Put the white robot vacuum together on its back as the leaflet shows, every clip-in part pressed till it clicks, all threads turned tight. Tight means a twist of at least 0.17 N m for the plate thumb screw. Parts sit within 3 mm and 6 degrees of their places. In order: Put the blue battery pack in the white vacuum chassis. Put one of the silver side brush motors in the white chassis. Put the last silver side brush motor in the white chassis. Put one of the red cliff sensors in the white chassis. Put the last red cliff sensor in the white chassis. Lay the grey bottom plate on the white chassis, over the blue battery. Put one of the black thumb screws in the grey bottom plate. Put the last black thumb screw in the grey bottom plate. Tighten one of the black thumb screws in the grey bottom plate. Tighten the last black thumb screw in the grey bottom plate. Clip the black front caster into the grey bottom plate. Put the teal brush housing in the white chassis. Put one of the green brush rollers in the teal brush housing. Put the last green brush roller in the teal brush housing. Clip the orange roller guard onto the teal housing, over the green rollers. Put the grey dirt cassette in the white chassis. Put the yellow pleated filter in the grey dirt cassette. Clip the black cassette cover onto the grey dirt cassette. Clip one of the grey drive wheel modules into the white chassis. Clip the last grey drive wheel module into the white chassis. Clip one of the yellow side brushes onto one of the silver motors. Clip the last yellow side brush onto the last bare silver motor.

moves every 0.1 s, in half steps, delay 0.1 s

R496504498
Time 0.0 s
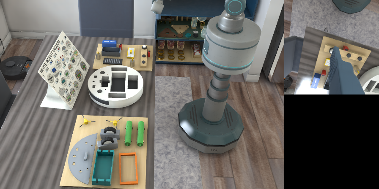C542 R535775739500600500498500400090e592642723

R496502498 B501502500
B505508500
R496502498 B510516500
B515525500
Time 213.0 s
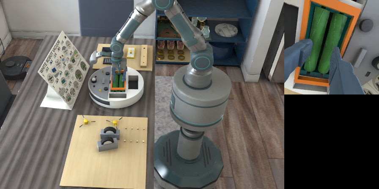C542 R467817626491600500400491498040e527680621

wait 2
R496510498
R496516498
R496522498
R498520499499500502500
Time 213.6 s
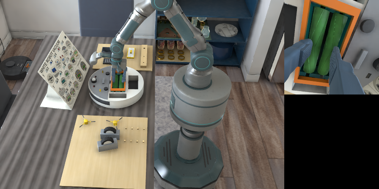C542 R467819626491600500400491498040e526681621

R498516499
hold
hold
hold
R501502498500500500490
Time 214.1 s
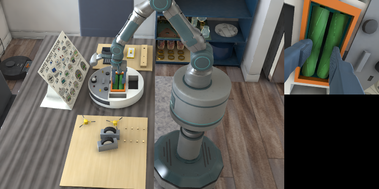C542 R467821626490599500401490499040e525682621

R503502499
hold
R498502499500500500494
hold
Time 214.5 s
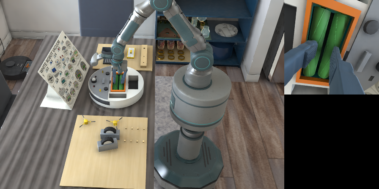C542 R468821626490599500401490499028e525681621

hold
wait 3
R498490499
R496478498500500500540
R488478501501500503540
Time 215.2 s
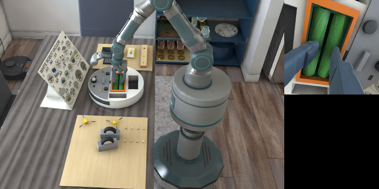C542 R468819626490599499401490499028e527680621

R479488502501500503540
R472500503501500503531
R473506501500500500500
R482514501
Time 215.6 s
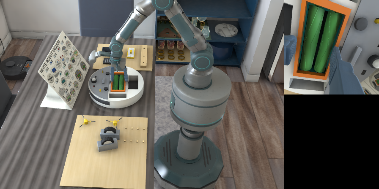C542 R464817626488599500401488498069e526681621

R491518500
R497522501
R498522499
R498524499
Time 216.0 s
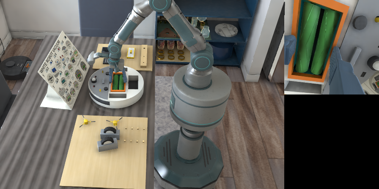C542 R463819626489599500401489498069e524682621

R498528499
R498530499
R498526499
R498514499
R498502499
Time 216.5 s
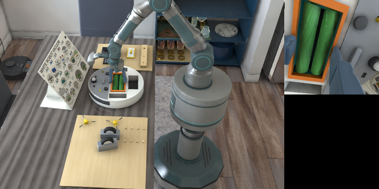C542 R463820626489599500401489499069e523683621

R498498499
hold
hold
hold
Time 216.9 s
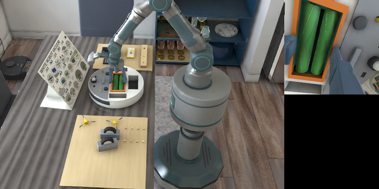C542 R463819626489599500401489498069e524682621

hold
R496490505500498500500
R495476515500492500460
R492468547501478498460
